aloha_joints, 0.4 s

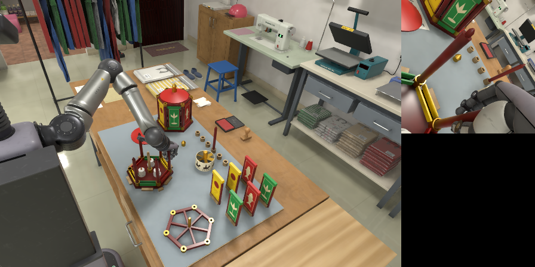R joints 122 41 -79 131 -50 61 57, 60 -507 112, -4 5 -100, 34 -94 -6, 6, tips 12 27 105, 20 45 105, 5 46 105, -8 36 48. Torso joints 832. Base. Camera -695 -153 931, 64 -44 -63, -53 -85 5
[2.137, 0.715, -1.380, 2.284, -0.870, 1.073, 1.003, 0.08, 0.012, 0.027, 0.105, 0.020, 0.045, 0.105, 0.005, 0.046, 0.105, -0.008, 0.036, 0.048, 0.832, 0.000, 0.000, 0.000]

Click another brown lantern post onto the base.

[2.128, 0.750, -1.337, 2.259, -0.838, 1.055, 0.976, 0.00, 0.013, 0.039, 0.101, 0.019, 0.042, 0.103, 0.005, 0.042, 0.103, -0.008, 0.036, 0.047, 0.830, 0.000, 0.000, 0.000]
